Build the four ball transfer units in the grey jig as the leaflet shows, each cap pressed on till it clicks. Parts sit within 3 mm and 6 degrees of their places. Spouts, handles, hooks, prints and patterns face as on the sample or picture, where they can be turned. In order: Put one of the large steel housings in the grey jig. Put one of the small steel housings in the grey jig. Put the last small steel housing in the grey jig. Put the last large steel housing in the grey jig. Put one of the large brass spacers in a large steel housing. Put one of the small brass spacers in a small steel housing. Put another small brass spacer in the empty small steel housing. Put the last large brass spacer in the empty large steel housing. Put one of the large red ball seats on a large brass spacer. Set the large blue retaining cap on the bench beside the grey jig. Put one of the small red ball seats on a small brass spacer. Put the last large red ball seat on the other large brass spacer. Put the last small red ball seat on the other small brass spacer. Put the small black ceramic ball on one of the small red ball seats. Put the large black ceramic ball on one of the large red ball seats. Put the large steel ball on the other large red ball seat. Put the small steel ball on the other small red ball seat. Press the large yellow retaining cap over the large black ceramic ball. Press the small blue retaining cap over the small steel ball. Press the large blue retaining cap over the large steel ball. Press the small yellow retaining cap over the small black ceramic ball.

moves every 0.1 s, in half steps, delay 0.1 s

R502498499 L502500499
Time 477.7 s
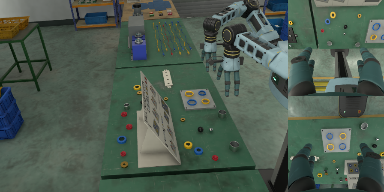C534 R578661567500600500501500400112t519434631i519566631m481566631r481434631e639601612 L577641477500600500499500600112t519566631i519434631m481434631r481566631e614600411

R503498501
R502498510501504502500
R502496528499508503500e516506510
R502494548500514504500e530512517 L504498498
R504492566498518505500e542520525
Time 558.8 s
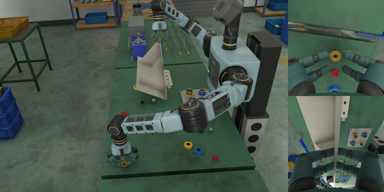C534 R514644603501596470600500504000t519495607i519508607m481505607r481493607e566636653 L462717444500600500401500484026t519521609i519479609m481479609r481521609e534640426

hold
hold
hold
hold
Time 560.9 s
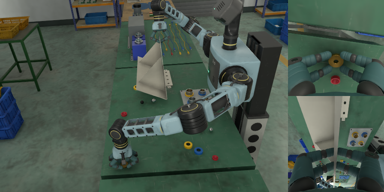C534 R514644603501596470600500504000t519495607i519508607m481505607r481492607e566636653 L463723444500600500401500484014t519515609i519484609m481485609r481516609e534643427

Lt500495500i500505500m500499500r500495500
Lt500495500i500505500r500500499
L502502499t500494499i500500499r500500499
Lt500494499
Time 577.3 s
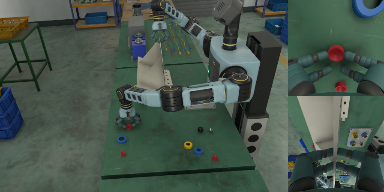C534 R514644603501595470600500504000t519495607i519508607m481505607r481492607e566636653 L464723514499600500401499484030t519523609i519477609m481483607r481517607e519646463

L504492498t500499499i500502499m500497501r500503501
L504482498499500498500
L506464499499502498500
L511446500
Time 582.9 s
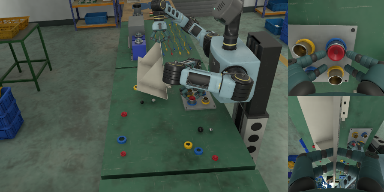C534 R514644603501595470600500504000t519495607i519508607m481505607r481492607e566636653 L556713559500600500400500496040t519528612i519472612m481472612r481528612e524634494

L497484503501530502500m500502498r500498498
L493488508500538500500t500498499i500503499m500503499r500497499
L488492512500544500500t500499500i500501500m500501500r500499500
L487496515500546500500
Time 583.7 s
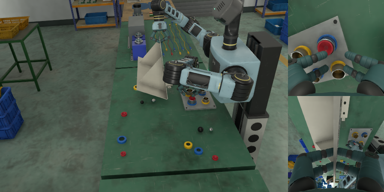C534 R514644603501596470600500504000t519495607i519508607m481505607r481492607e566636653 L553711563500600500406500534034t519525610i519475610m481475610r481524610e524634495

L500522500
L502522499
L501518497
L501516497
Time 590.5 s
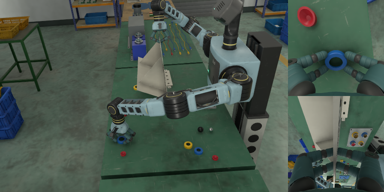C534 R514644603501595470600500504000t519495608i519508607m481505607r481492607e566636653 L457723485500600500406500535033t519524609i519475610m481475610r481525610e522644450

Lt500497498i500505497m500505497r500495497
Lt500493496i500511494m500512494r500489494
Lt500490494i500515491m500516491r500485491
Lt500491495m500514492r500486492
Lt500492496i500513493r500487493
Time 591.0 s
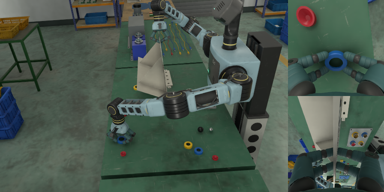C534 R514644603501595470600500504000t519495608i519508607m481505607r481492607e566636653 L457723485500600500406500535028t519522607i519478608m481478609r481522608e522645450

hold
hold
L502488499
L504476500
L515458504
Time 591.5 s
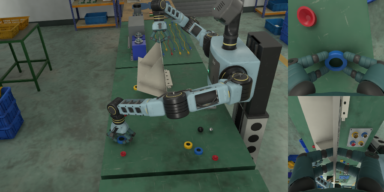C534 R514644603501596470600500504000t519495608i519508607m481505607r481492607e566636653 L457722485500600500406500535027t519522607i519478608m481478609r481522608e522644450

L533446509
L560444521
L587452533
L607464542e521460455
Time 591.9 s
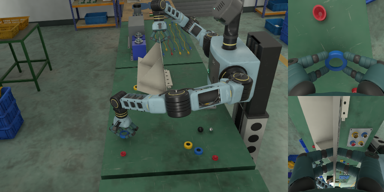C534 R514644603501595470600500504000t519495608i519508607m481505607r481492607e566636653 L464713488499600500406499535027t519522607i519478608m481478609r481522608e524638443

L615476545e520466462
L620486547e519468469
L620494547e514478478
L623498548
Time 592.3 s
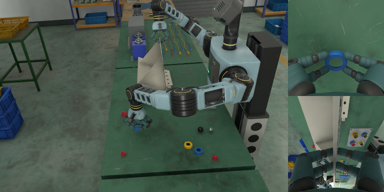C534 R514644603501595470600500504000t519495608i519508607m481505607r481492607e566636653 L481710495499600500406499535027t519522607i519478608m481478609r481522608e527633438

L621500549
L621500549
L621500549
L621500549
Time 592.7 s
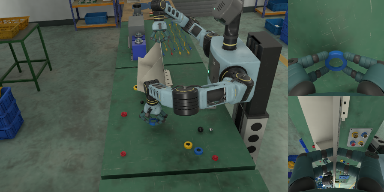C534 R514644603501595470600500504000t519495608i519508607m481505607r481492607e566636653 L500710503499600500406499535027t519522607i519478608m481478609r481522608e528630436

L621500549
L621500549e484492533
L621502549e480492544
L621506549
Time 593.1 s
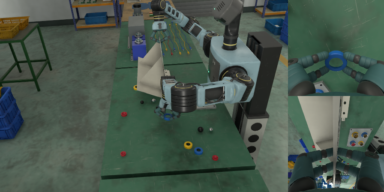C534 R514644603501596470600500504000t519495608i519508607m481505607r481492607e566636653 L520710511499600500406499535027t519522607i519478608m481478609r481522608e527629439

L620512547
L617520546
L610530545
L591540536
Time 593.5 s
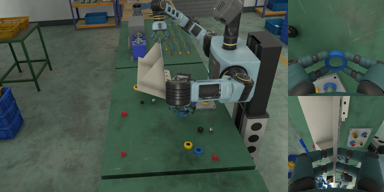C534 R514644603501596470600500504000t519495608i519508607m481505607r481492607e566636653 L539712519500600500406500535027t519522607i519478608m481478609r481522608e523629449

L566546525
L539544513
L520536504
L507526501e498510514
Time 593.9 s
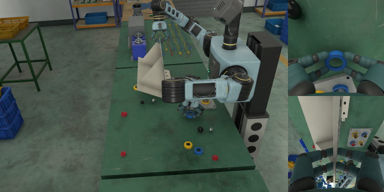C534 R514644603501596470600500504000t519495608i519508607m481505607r481492607e566636653 L550720524500600500406500535027t519522607i519478608m481478609r481522608e520635460

Rt500510492m500483478 L504520498
L502512499501500502500
L501508497t500495498i500509495m500510494r500490495
Lt500498499i500503498m500504498r500497498
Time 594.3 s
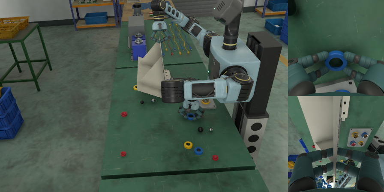C534 R514644603501595470600500504000t519495607i519508607m481505607r481492607e566636653 L550723524500600500406500535027t519522607i519478608m481478609r481522608e519636462

Lt500501500i500499500m500499500r500501500
Lt500502501i500498501m500497501r500502501
Lt500502502i500497502m500497502r500503502
Lt500504503i500496503m500496503r500504503
Lt500504504i500496504m500496504r500504504
Li500496503
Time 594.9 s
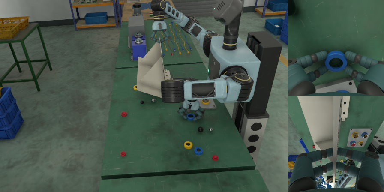C534 R514644603501595470600500504000t519495607i519508607m481505607r481492607e566636653 L550723524500600500406500535034t519525610i519475610m481475610r481525610e519636462

Lt500503502i500496503m500496503r500503503
Lr500503502
Lt500502501
Li500497502
Lm500496502
L501498497
L501490497r500503501
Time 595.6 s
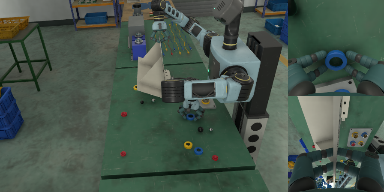C534 R514644603501595470600500504000t519495607i519508607m481505607r481492607e566636653 L550723524500600500406500535039t519528612i519473612m481473612r481527612e519636461

L503480497
L504472498t500499499i500502499m500502499r500498499
L504476498t500495498i500509496m500509496r500492497
Lt500499500i500501500m500501500r500499500
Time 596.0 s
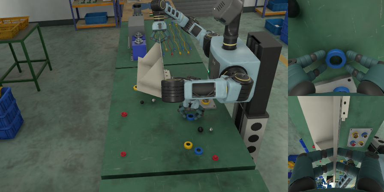C534 R514644603501595470600500504000t519495607i519508607m481505607r481492607e566636653 L550720524500600500406500535041t519528613i519471613m481471613r481529613e520634461

Lt500496499i500505498m500505498r500495498
Lt500502500i500497500m500497500r500503500
hold
hold
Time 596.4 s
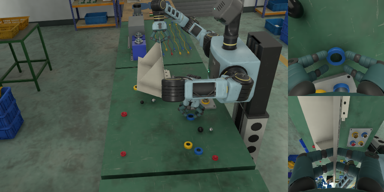C534 R514644603501595470600500504000t519495607i519508607m481505607r481492607e566636653 L550719524500600500406500535035t519526611i519475611m481475611r481525611e520633460

hold
L501488497
L498478496
L485466487
L466462474t500498498i500502498m500502498r500498498
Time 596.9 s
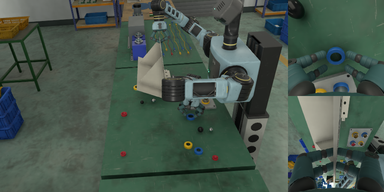C534 R514644603501595470600500504000t519495607i519508607m481505607r481492607e566636653 L550717524500600500406500535038t519527611i519473611m481473611r481527611e520633460

L438466455499500498500t500497498i500505498m500505498r500495498
L416472441t500498498i500502498m500502498r500498498
L402482433t500496498i500505497m500505497r500495497
L395488427t500501500i500499500m500499500r500501500
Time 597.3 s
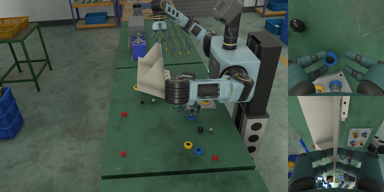C534 R514644603501595470600501504000t519495607i519508607m481505607r481492607e566636653 L541712518500600500406500535033t519525610i519476610m481476610r481524610e523629449

L392494426t500501500
L391496424
L391498424e533502446
L390498422e528502459
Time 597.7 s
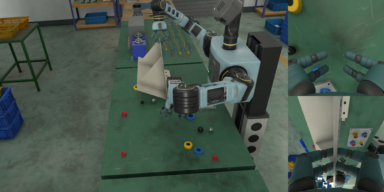C534 R514644603501595470600501504000t519495607i519508607m481505607r481492607e566636653 L523710507501600501406501535033t519525609i519476609m481475609r481525610e529629435

L390500422e523502468
L389500425e516506477
L389500425e510508484
L389500425e502512495
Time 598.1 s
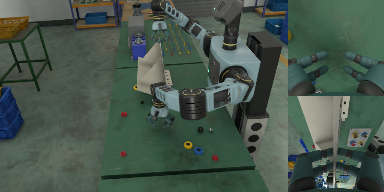C534 R514644603501595470600501504000t519495607i519508607m481505607r481492607e566636653 L504710494501600501406501535034t519525609i519475610m481475610r481525610e534629428

L391500424e496512502
L391502424e491512509
L389502425
L390506427
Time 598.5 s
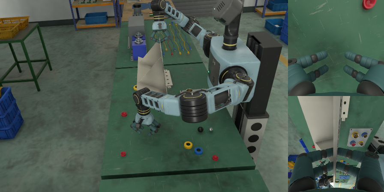C534 R514644603501596470600501504000t519495607i519508607m481505607r481492607e566636653 L486710482501600501406501535034t519525609i519475610m481475610r481525610e534631427

L399512432
L411518439
L430526452
L450530468
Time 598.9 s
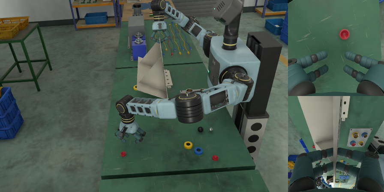C534 R514644603501596470600501504000t519495607i519508607m481505607r481492607e566636653 L468712470501600500406501535034t519525609i519475610m481475610r481525610e531635431

L472530482
L488524492
L497514497
L502508499
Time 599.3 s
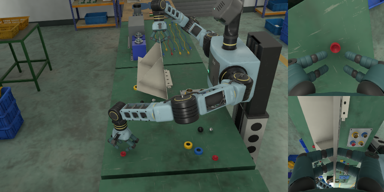C534 R514644603501596470600501504000t519495607i519508607m481505607r481492607e566636653 L461717466501600500406501535034t519525609i519475610m481475610r481525610e528639435

hold
hold
hold
hold
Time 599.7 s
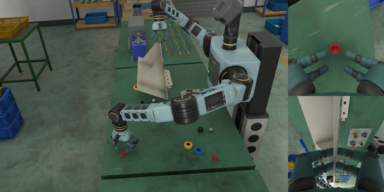C534 R514644603501596470600500504000t519495607i519508607m481505607r481492607e566636653 L461718466500600500406500535034t519525609i519475610m481475610r481525610e528639435

L505506498
L506512495
L506518495
L505520496t500495500i500504499m500504499r500496499
L504516498
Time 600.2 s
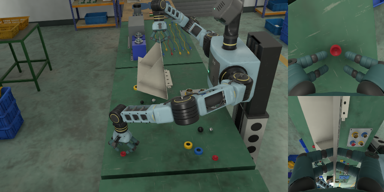C534 R514644603501596470600500504000t519495607i519508607m481505607r481492607e566636653 L462720466500600500406500535033t519525609i519475610m481475610r481525610e528640435

L502510499t500495500i500504500m500504500r500496500
L502504499t500495500i500505500m500505500r500495500
Lt500495500i500505500m500505500r500495500
L504500498t500495500i500505500m500505500r500495500
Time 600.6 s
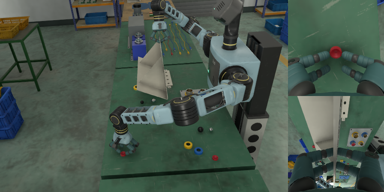C534 R514644603501596470600500504000t519495607i519508607m481505607r481492607e566636653 L462722466500600500406500535021t519518609i519480609m481480609r481520609e528641435

Lt500495500i500505500m500505500r500495500
Lt500501500i500499500m500505500r500495500
Lt500501500i500499500m500505500r500495500
Lm500505500r500495500
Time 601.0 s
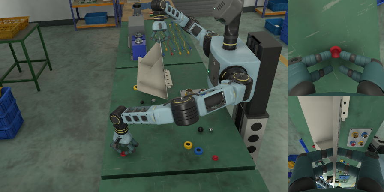C534 R514644603501596470600501504000t519495607i519508607m481505607r481492607e566636653 L462722466500600500406500535016t519515609i519483609m481486609r481514609e528641435

Lm500505500r500495500
Lm500505500r500495500
Lm500505500r500495500
Lm500503500r500497500
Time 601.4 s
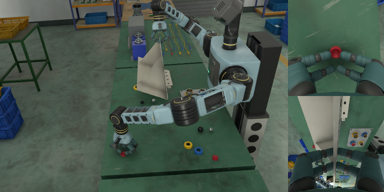C534 R514644603501596470600500504000t519495607i519508607m481505607r481492607e566636653 L462722466500600500406500535016t519515609i519483609m481492609r481508609e528641435

Lt500497498i500505498m500503497r500497497
Lt500494497i500509495m500507494r500493494
Lt500492495i500512492m500510491r500490491
Li500512493m500509493r500491493
hold
Lm500508494
hold
